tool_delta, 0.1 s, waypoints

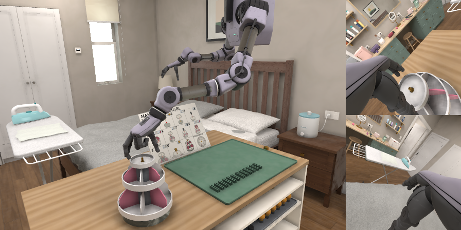R -26 199 1791, -19 98 -2, -98 -19 7, 96, tips 15 -12 123, 26 105 124, 5 106 125, -16 106 122, -40 102 103. L -124 355 798, 1 100 -4, 93 1 38, 96, tips 15 10 124, 26 -104 125, 5 -99 125, -11 -40 66, -27 -38 59. Base. Camera 603, -1 26 96, 100 4 0

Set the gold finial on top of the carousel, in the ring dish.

R500500500500500500500t500500500 L500500500499501500486t500501500i500500500m500539485r500500500l500500499 B500500500
